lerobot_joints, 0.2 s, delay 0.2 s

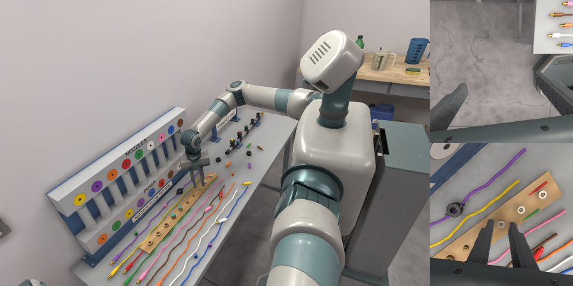R joints 83 30 -101 105 -100 77 -49, 561 -116 43, 0 0 -100, -81 -58 0, 28. L joints 18 108 -22 111 105 -81 14, 397 602 261, 0 0 -100, 0 -100 0, 128. Torso joints 773. Base. Camera 76 613 876, 38 -73 -57, -91 -40 -9
{"right_j1.pos": 82.9, "right_j2.pos": 30.3, "right_j3.pos": -101.5, "right_j4.pos": 105.4, "right_j5.pos": -100.2, "right_j6.pos": 77.3, "right_j7.pos": -48.5, "right_grip.pos": 22, "left_j1.pos": 18.0, "left_j2.pos": 108.2, "left_j3.pos": -21.6, "left_j4.pos": 111.2, "left_j5.pos": 105.2, "left_j6.pos": -81.3, "left_j7.pos": 13.9, "left_grip.pos": 100, "t1.pos": 772.5, "forward.pos": 0.0, "left.pos": 0.0, "turn_left.pos": 0.0}

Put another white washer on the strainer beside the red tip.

{"right_j1.pos": 81.8, "right_j2.pos": 30.0, "right_j3.pos": -101.9, "right_j4.pos": 104.7, "right_j5.pos": -101.3, "right_j6.pos": 76.6, "right_j7.pos": -48.7, "right_grip.pos": 22, "left_j1.pos": 18.0, "left_j2.pos": 108.2, "left_j3.pos": -21.6, "left_j4.pos": 111.2, "left_j5.pos": 105.2, "left_j6.pos": -81.3, "left_j7.pos": 13.9, "left_grip.pos": 100, "t1.pos": 772.5, "forward.pos": -0.1, "left.pos": -0.1, "turn_left.pos": 0.0}
